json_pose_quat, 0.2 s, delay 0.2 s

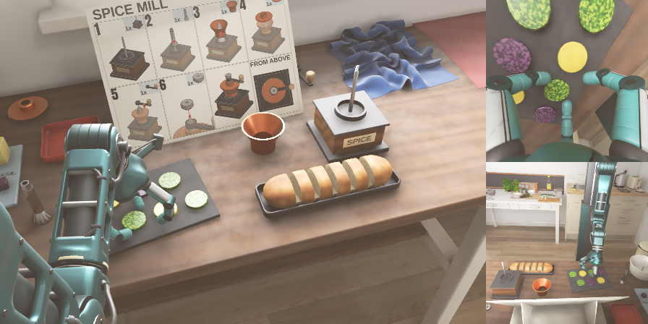R 448 -73 19, -7 -16 -98, -98 -15 9, 57, tips 0 -37 143, 32 18 143, -32 18 143. Base. Camera -111 -169 681, 71 -12 -70, -19 -98 -3
{"arm": {"position": [0.448, -0.073, 0.019], "rotation": [0.084, 0.757, -0.647, 0.028], "gripper": 0.057, "thumb": [0.000, -0.037, 0.143], "index": [0.032, 0.018, 0.143], "middle": [-0.032, 0.018, 0.143]}, "base": [0.000, 0.000, 0.000]}

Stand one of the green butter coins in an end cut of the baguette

{"arm": {"position": [0.448, -0.072, 0.014], "rotation": [0.083, 0.757, -0.647, 0.029], "gripper": 0.045, "thumb": [0.000, -0.031, 0.136], "index": [0.027, 0.015, 0.137], "middle": [-0.027, 0.015, 0.137]}}
